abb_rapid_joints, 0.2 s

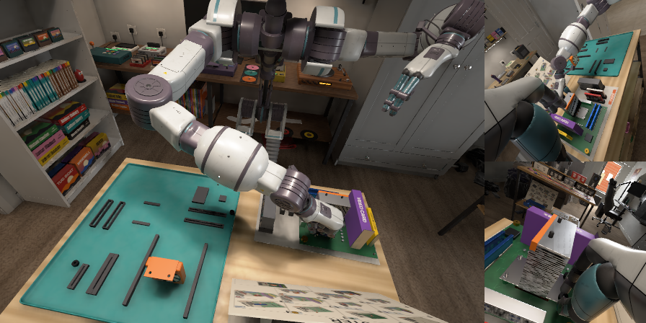R joints 104 15 -101 88 101 -38 -18, 627 241 59, -13 8 -99, 9 99 7, 1, tips 20 42 153, 24 72 155, 9 56 79. L joints 121 119 -71 139 119 -74 -17, 331 429 385, 0 0 -100, -77 64 0, 119, tips 21 12 152, 34 -127 155, 9 -129 155. Torso joints 478. Base. Camera 1056 16 694, -74 -7 -67, -15 99 7
T_ROB_R: MoveAbsJ [103.7,14.5,-101.1,88.0,101.2,-38.1,-18.4], vmax, fine, tool0;
T_ROB_R: g_MoveTo 1.4;
T_ROB_R: Set_thumb [20.4,42.1,153.3];
T_ROB_R: Set_index [24.2,72.0,154.6];
T_ROB_R: Set_middle [9.1,55.6,78.9];
T_ROB_L: MoveAbsJ [120.8,118.6,-70.7,138.8,118.6,-73.9,-16.9], vmax, fine, tool0;
T_ROB_L: g_MoveTo 119.0;
T_ROB_L: Set_thumb [21.0,12.1,152.4];
T_ROB_L: Set_index [33.8,-126.7,154.7];
T_ROB_L: Set_middle [8.6,-128.5,154.6];
Set_torso [477.6];
Set_base [0.0,0.0,0.0];

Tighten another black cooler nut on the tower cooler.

T_ROB_R: MoveAbsJ [104.2,14.7,-101.9,88.8,99.6,-36.8,-15.2], vmax, fine, tool0;
T_ROB_R: g_MoveTo 0.0;
T_ROB_R: Set_thumb [26.0,62.1,147.1];
T_ROB_R: Set_index [27.0,55.8,147.9];
T_ROB_R: Set_middle [9.1,54.9,79.5];
T_ROB_L: Set_thumb [22.0,12.5,152.8];
T_ROB_L: Set_index [33.9,-128.3,154.8];
T_ROB_L: Set_middle [8.6,-129.1,154.6];
Set_base [-0.1,0.0,0.0];
